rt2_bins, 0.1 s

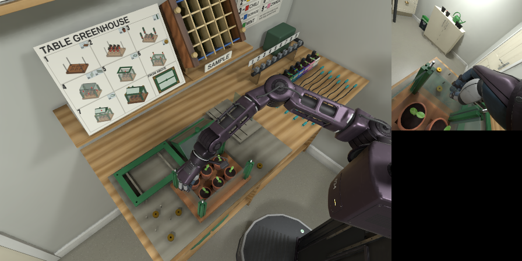R 562 94 145, 1 8 -100, 47 88 7, 0, tips 13 35 104, 20 45 105, 6 45 105, -8 35 49, -17 32 48. Base. Camera 433 410 926, 20 -57 -80, -94 -35 2

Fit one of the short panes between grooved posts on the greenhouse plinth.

0 128 128 126 128 128 128 255 128 128 128 128 128 128 128 128 128 128 128 128 128 128 128 128 128 128
